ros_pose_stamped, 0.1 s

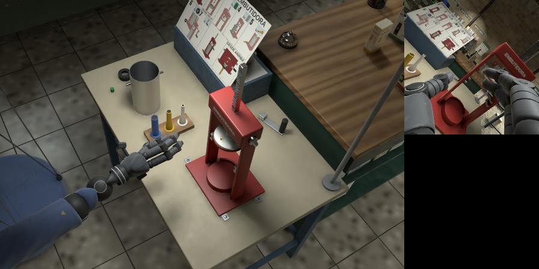R 808 -192 258, 76 65 4, 44 -57 69, 65, tips 0 -50 177, 15 38 178, -15 36 178. Base. Camera 848 -966 1387, 5 58 -81, 100 0 5
pose: {position: {x: 0.8083, y: -0.1920, z: 0.2578}, orientation: {x: 0.513, y: 0.465, z: 0.722, w: 0.023}}
gripper: {position: 0.0652}
thumb: {thumb_x: 0.0000, thumb_y: -0.0505, thumb_z: 0.1768}
index: {index_x: 0.0152, index_y: 0.0383, index_z: 0.1784}
middle: {middle_x: -0.0152, middle_y: 0.0362, middle_z: 0.1783}
base: {forward: 0.0000, left: 0.0000, turn_left: 0.000}

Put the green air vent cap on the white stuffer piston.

pose: {position: {x: 0.7660, y: -0.1538, z: 0.2469}, orientation: {x: 0.469, y: 0.529, z: 0.704, w: 0.066}}
gripper: {position: 0.0436}
thumb: {thumb_x: 0.0000, thumb_y: -0.0385, thumb_z: 0.1768}
index: {index_x: 0.0152, index_y: 0.0253, index_z: 0.1784}
middle: {middle_x: -0.0152, middle_y: 0.0242, middle_z: 0.1783}
